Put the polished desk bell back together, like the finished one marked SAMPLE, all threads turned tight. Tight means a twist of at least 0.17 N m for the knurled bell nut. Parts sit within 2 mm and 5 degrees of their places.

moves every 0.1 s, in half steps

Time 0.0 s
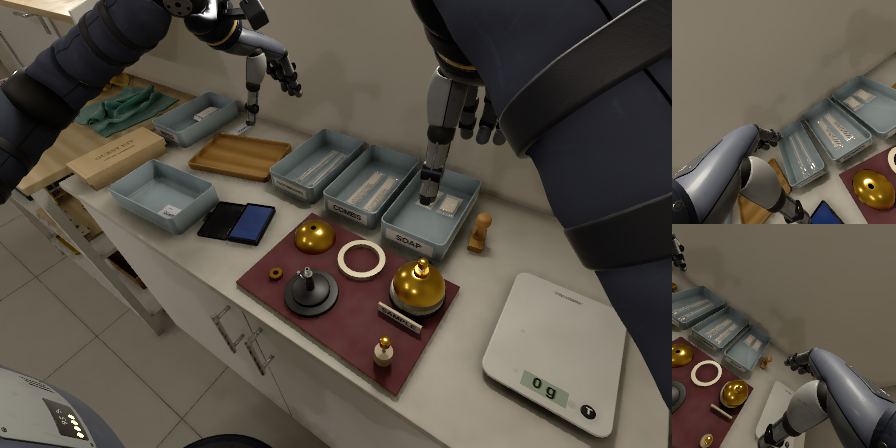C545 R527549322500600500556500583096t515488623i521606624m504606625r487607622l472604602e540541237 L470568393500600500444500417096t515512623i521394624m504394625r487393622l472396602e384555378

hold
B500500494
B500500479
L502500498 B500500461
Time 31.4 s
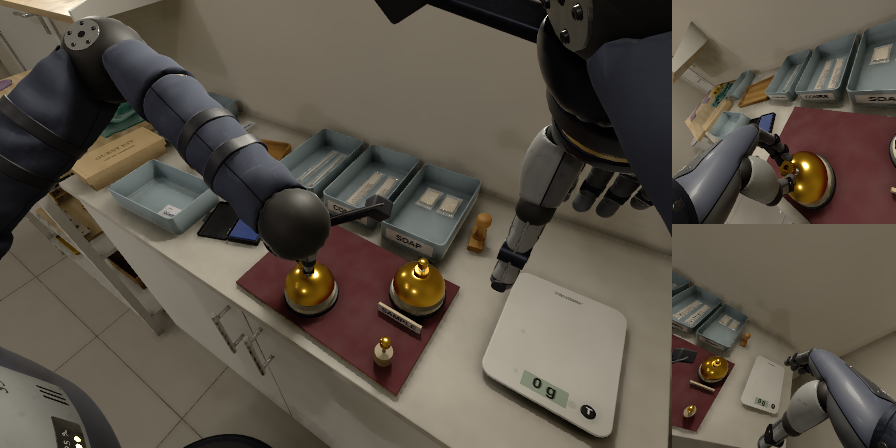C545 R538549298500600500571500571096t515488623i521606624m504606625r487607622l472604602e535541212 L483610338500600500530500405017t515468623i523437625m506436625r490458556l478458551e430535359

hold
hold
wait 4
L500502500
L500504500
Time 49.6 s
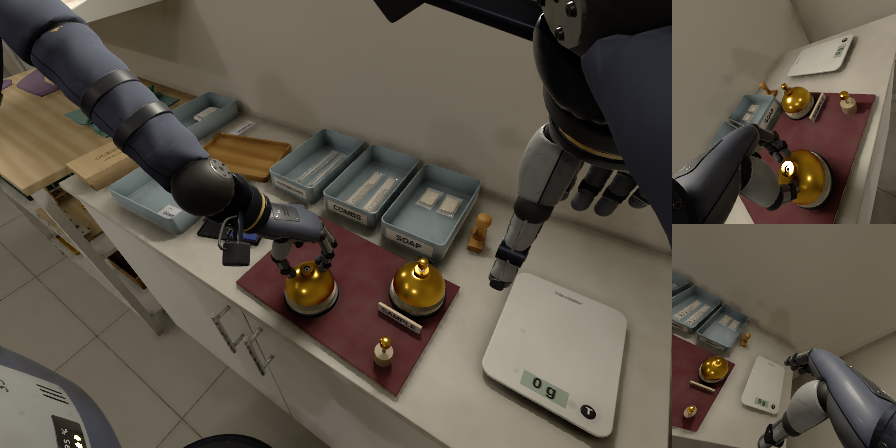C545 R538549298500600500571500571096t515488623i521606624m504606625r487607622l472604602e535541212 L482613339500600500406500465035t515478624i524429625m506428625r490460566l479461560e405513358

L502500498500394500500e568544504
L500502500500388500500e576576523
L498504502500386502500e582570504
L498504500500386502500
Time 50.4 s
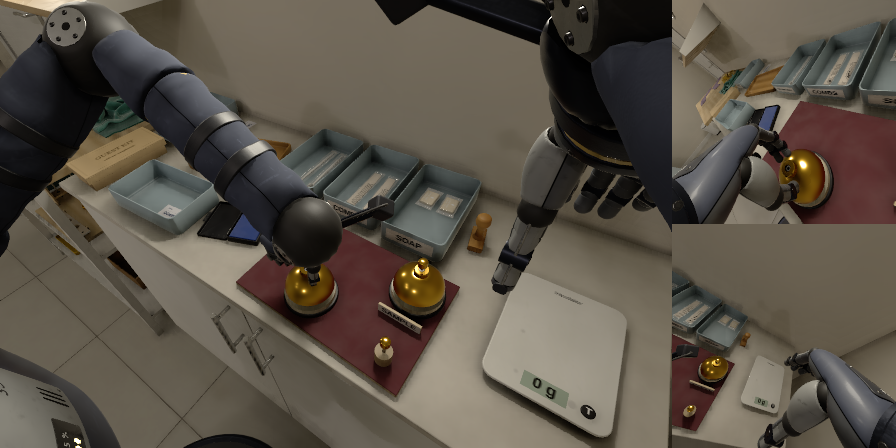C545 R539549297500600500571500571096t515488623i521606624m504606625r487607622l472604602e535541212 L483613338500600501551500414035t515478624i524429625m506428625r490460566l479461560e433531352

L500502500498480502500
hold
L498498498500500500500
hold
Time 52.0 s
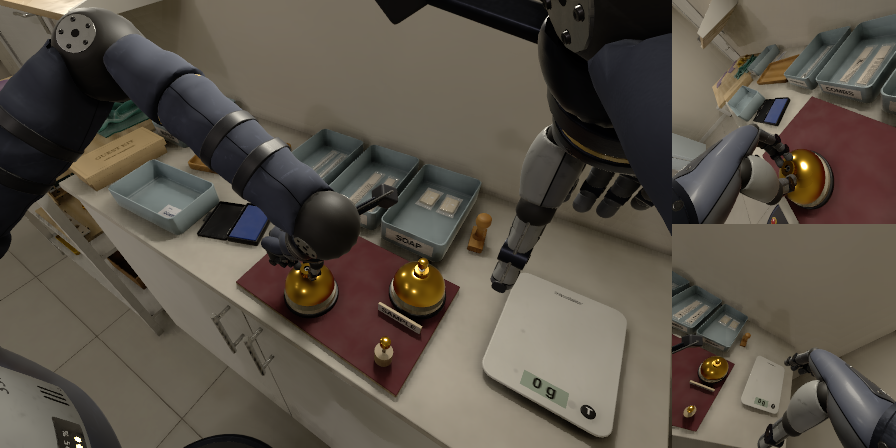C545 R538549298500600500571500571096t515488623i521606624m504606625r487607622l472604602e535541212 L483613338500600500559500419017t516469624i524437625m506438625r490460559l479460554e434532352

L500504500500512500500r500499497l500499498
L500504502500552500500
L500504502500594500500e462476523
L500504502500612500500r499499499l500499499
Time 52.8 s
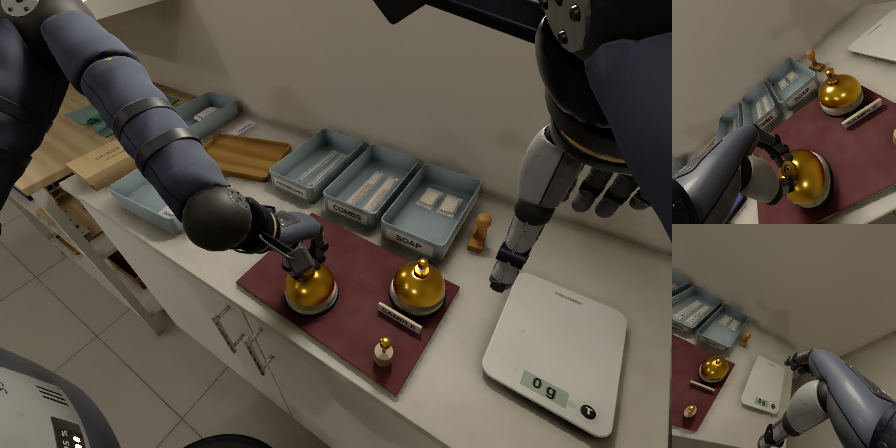C545 R538549298500600500571500571096t515488623i521606624m504606625r487607622l472604602e535541212 L482613339500600500434500425017t515469624i524437625m506438625r490458556l478458551e414527365

L500502500500612500500e408524560
L500502500498600500500
L500504498498590500500e439514529
L500504498498580500500e457500512
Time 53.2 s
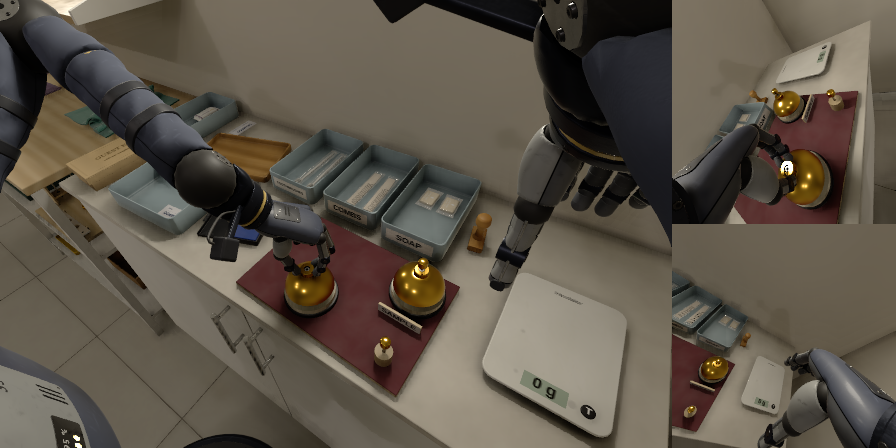C545 R538549298500600500571500571096t515488623i521606624m504606625r487607622l472604602e535541212 L482613339499600500401499488017t515469624i524437625m506438625r490458556l478458551e397531375

L500502498500568500500
L500502498500560498500
L502502498498558500500e483558533
L502502498498560500500e488598545
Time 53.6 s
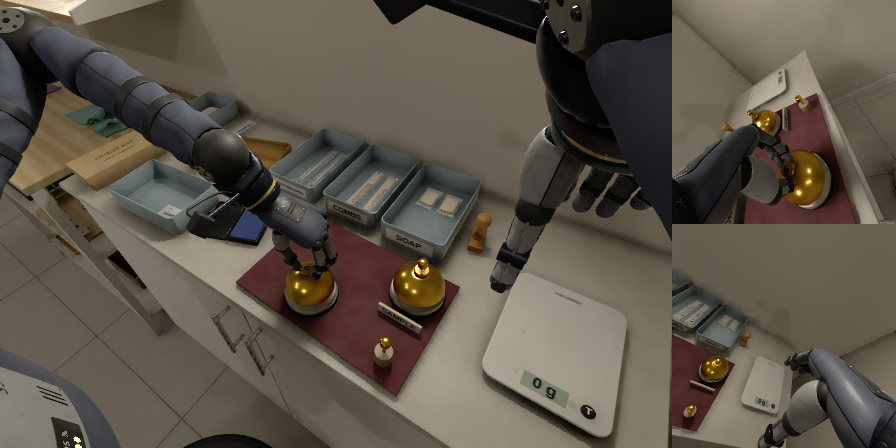C545 R538549298500600500571500571096t515488623i521606624m504606625r487607622l472604602e535541212 L483613339500600501406500533017t515470624i524438625m506438625r490458556l478458551e392536378

L502502498498564500500e494618544
L500502498498570500500e509620531
L500502498498576502500e524616518
L500504498500588502500t503483495m500505498r500499500
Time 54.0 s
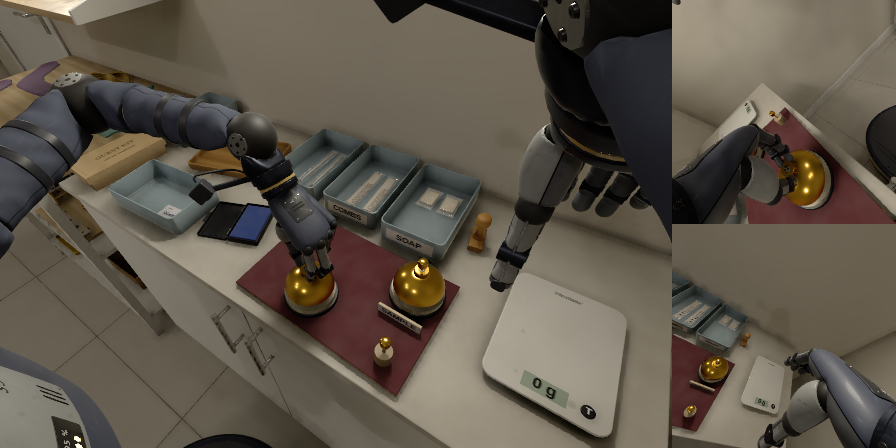C545 R538549298500600500571500571096t515488623i521606624m504606625r487607622l472604602e535541212 L483613339500600501436500577017t515470624i524438625m506438625r490458556l478458551e394561385

L500504498500602502500
L500502498500612502500
L500502496498616502500
Re500500500 L498504496498616502500e599500455
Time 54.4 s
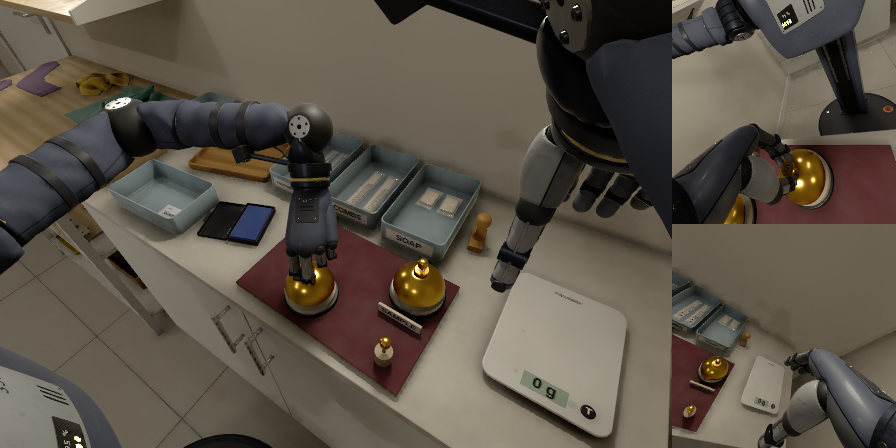C545 R538549298500600500571500571096t515488623i521606624m504606625r487607622l472604602e535541212 L483613339501600500514500599017t516469624i524437625m506438625r490457556l478458551e411570381

L498502498500616502500
L498502498502616502500e590480444
L498502496502616502500e574452443
L498502498502616502500e564430440
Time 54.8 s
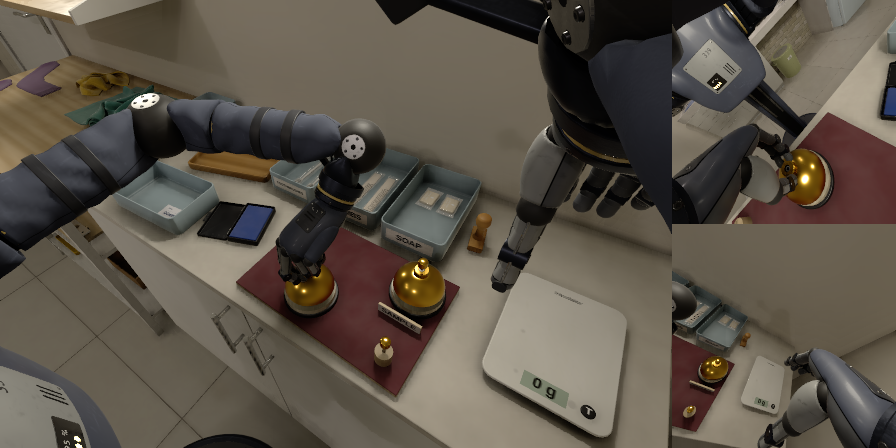C545 R539549298500600500571500571096t515488623i521606624m504606625r487607622l472604602e535541211 L483613339501600499585499553017t517469624i524437625m506438624r490457556l478458551e429564370

L498502498502608502500e547430444
L498500500502568502500
Le509484487
Lt500484494i498508497
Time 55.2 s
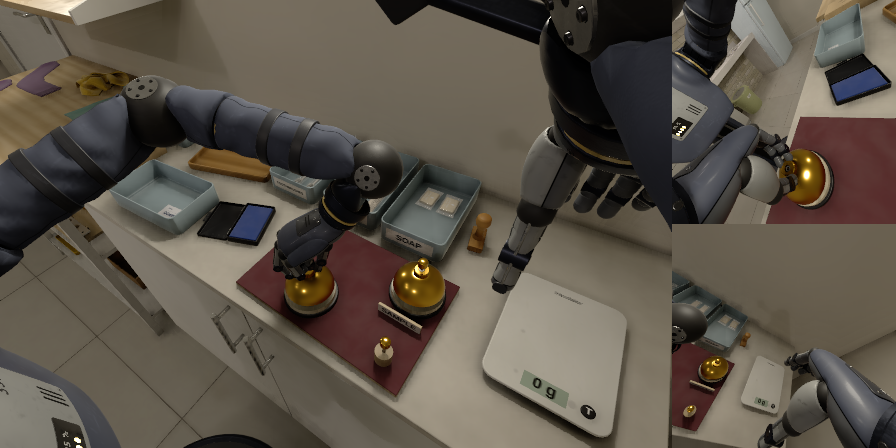C545 R539549298500600500571500571096t515488623i521606624m504606625r487607622l472604602e535541212 L483613339500600500599500515017t517469624i524437625m506438624r490457556l478458551e436554363

L498502500
Lt500488496i499506498m500504499
L498500500t500496500i500502500m500501500
L498498500t501500500i500499500m500499500
Lt501501500i500498500m500498500
L500498500500492500500t500502500i500496500m500496500
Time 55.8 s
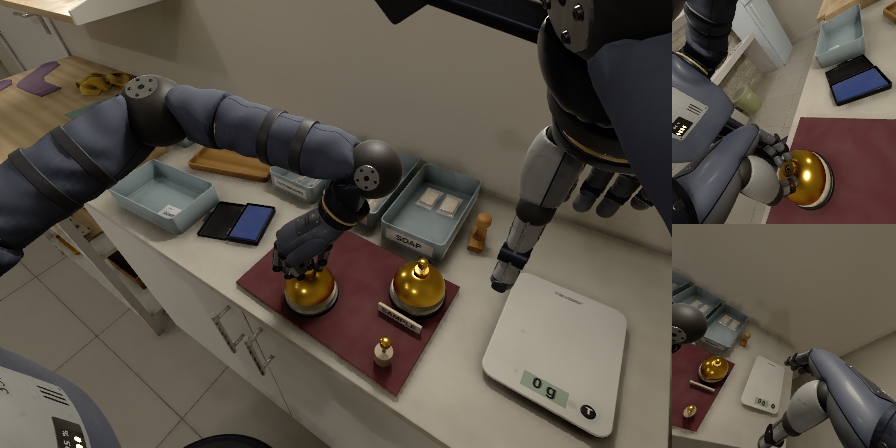C545 R538549298500600500571500571096t515488623i521606624m504606625r487607622l472604602e535541212 L483613339500600500599500516021t517472624i524436625m506437625r490457556l478458551e436554363

L500498500500452500500t500503500i500495500m500495500
L498500500500410500500t499506500i500494500m500493500r500502504l500502503e465504533
L498500502500390500500r500501503l501503505
L498498502500386500500r500502506l500501503e431496552
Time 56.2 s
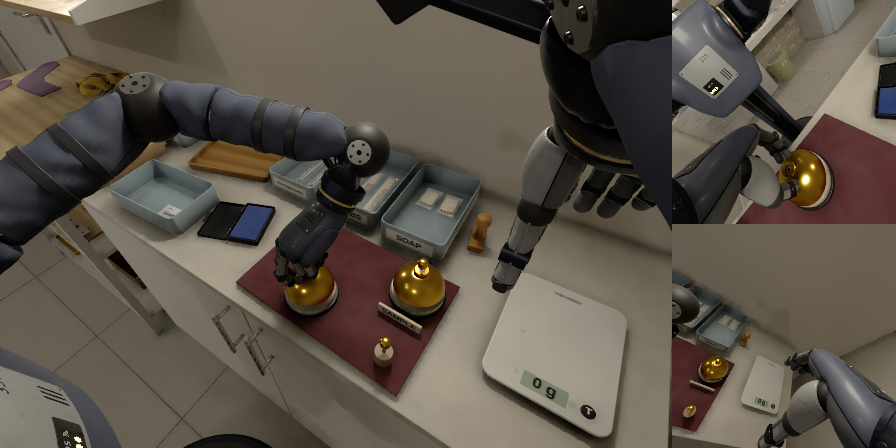C545 R539549298500600500571500571096t515488623i521606624m504606625r487607622l472604602e535541212 L483613339500600501575500566033t516477624i524429625m506430625r490458559l478460554e429555368

L498498500498386498500t499501500i500499500r500500504l501501505
L500498500500384498500r500500504e411484550
L500498500498384500500r500500502l501501504
L500498500498384498500r500500502e403466533
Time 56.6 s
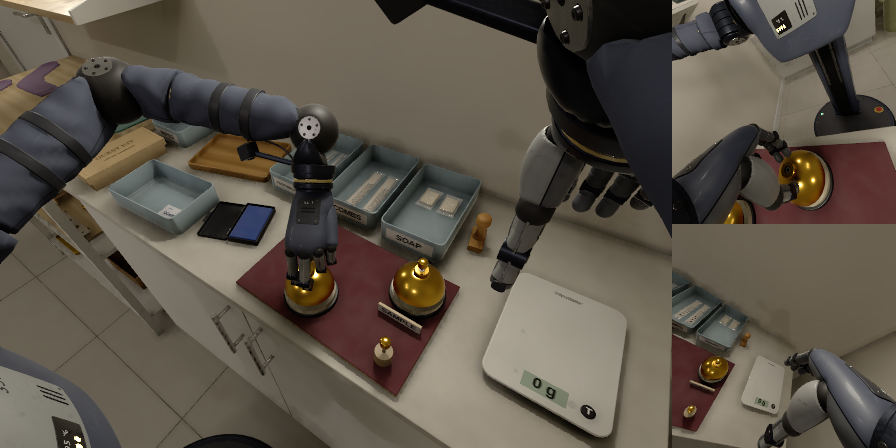C545 R538549298500600500571500571096t515488623i521606624m504606625r487607622l472604602e535541212 L483613339499600501499499600035t515478624i524428625m506429625r490459564l479461559e411552379

L500500500500384498500l500500501
L498498498500386498500r500501501e426426497
L498498498498394498500r500501501
L500496496500402498500e486368436
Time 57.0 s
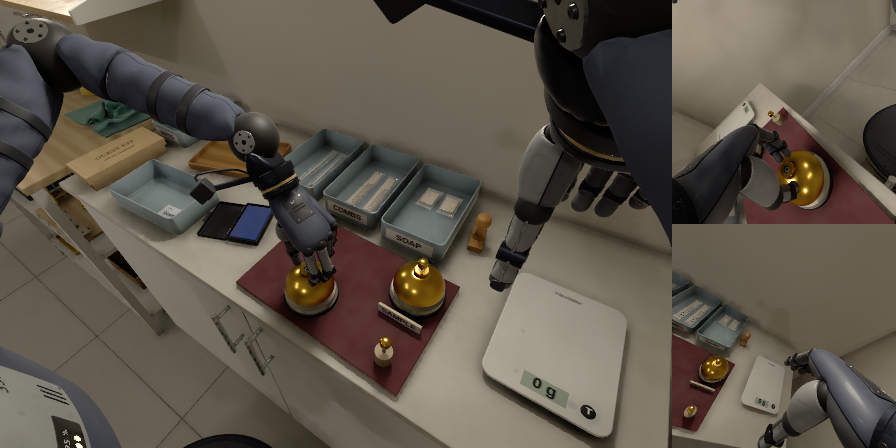C545 R538549298500600500571500571096t515488623i521606624m504606625r487607622l472604602e535541212 L482613339499600500425499566035t515478624i524428625m506429625r490460565l479461560e396537378

L500498496500424498500
L500496500500454498500
L500498500500474498500
L500500504500480500500
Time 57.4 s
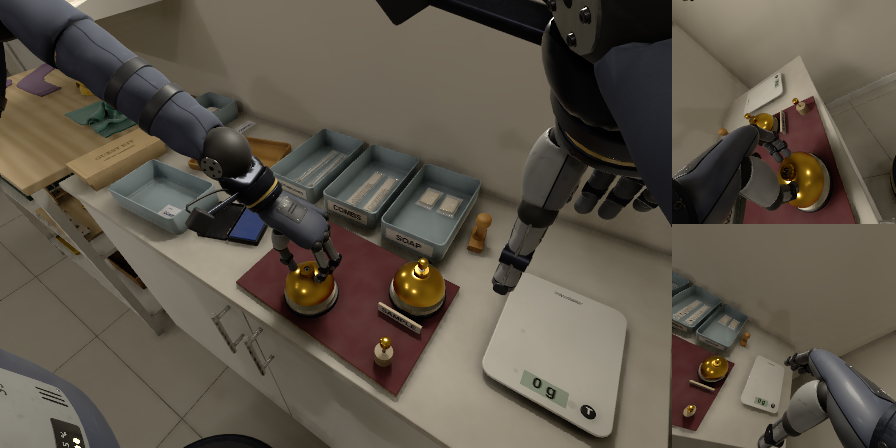C545 R539549297500600500571500571096t515488623i521606624m504606625r487607622l472604602e535541212 L483613338500600500405500532035t515478624i524428625m506429625r490460566l479461560e399517364

L498500504500480500500e518462453
L498500500502480500500e513472463
L500500498502480500500e508484477
L500500498500478500500e505490484
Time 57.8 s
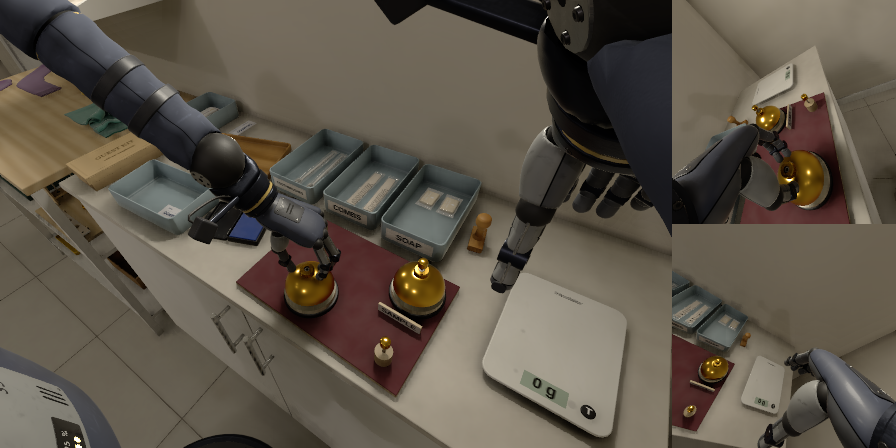C545 R538549298500600500571500571096t515488623i521606624m504606625r487607622l472604602e535541212 L482613338500600500401500516035t515478624i524428625m506429625r490460566l479461560e402511356

L500500500500478500500e505492488
L500500500500480500500e502498498
L500498500500478500500
L500500500500460500500
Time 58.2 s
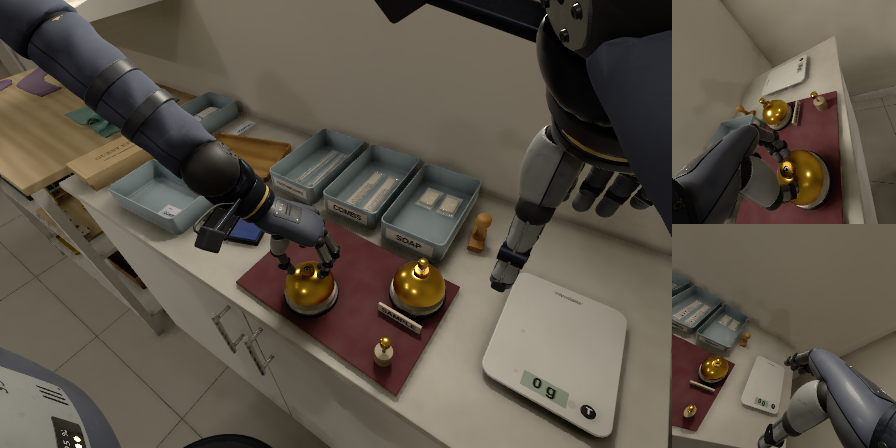C545 R538549298500600500571500571096t515488623i521606624m504606625r487607622l472604602e535541212 L482613338500600500400500499035t515478624i524428625m506429625r490460566l479461560e402511356

L500500500500434500500
L502500502500416500500e533504489
L502500500500404500500e555504475
L502500496500396500500e566534498
